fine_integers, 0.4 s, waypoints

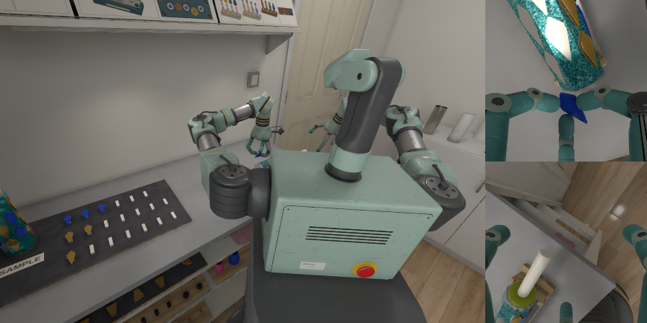R 725 -210 137, 29 24 -93, -71 -59 -38, 138, tips 0 -77 146, 67 38 146, -67 39 147. L 548 124 140, -1 0 -100, -75 -66 0, 20, tips 0 21 132, 14 -8 133, -14 -8 133. Base. Camera -335 196 659, 84 0 -54, 3 -100 5
72544,-20955,13713,-25179,11864,-2339,13813,0,-7682,14643,6710,3847,14650,-6667,3858,14652,54841,12403,13954,-28625,12939,99,1993,0,2127,13232,1391,-816,13267,-1446,-795,13265,0,0,0

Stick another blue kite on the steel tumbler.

72610,-21038,13644,-25182,11863,-2296,13859,0,-7690,14640,6728,3856,14618,-6646,3908,14620,57741,5197,12057,-27280,15517,11,464,0,1327,12832,994,-212,12871,-1047,-295,12965,26,6,-1
